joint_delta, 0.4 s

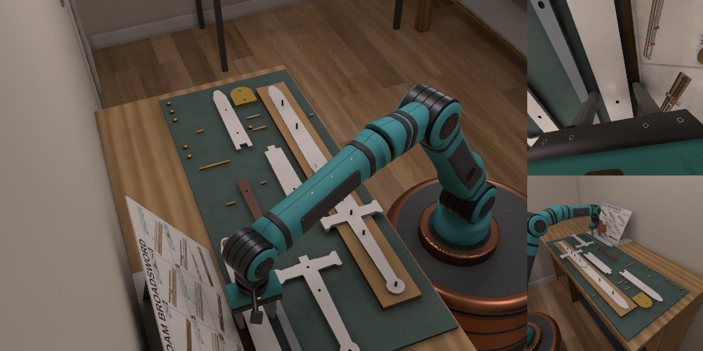R joints -33 27 71 0 82 112, 785 473 32, 0 0 -100, 98 19 0, 62. Base. Camera 812 1183 1167, -7 -71 -70, -99 15 -5

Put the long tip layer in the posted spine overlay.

R499500501500501501477
